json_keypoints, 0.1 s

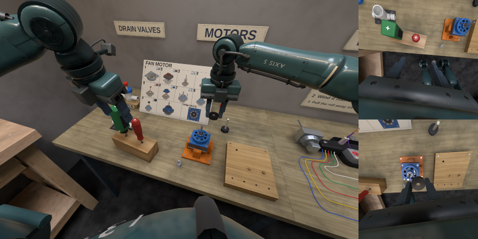R 497 -45 214, 0 0 -100, 4 -100 0, 34. L 365 230 282, 20 -5 -98, -27 -96 0, 65. Base. Head 10 41. Camera 112 15 510, 74 13 -66, 17 -99 0
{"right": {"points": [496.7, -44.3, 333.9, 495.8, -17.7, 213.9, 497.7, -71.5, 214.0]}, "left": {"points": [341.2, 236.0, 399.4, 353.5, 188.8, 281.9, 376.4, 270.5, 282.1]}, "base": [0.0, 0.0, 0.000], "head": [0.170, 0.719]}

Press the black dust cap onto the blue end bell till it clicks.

{"right": {"points": [499.2, -13.7, 328.9, 498.7, 9.0, 208.9, 500.4, -36.4, 208.9]}, "left": {"points": [341.0, 235.9, 399.5, 353.5, 188.6, 282.0, 376.4, 270.3, 282.2]}, "base": [0.2, 0.0, 0.000]}
